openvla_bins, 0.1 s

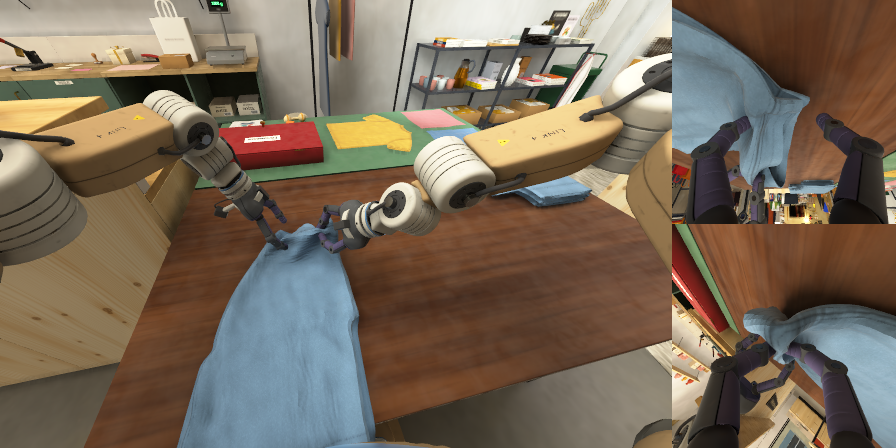R -32 20 510, -59 17 79, 14 98 -11, 3, tips 0 -13 144, 0 6 142. L -133 18 559, 42 60 68, -19 -68 71, 76, tips 0 46 146, 0 -46 147. Base. Camera 1248, 0 -72 -69

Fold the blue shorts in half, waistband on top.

128 128 128 128 128 128 0 128 128 128 128 128 128 129 131 131 128 128 128 154 128 128 128 128 128 128 128 128 128
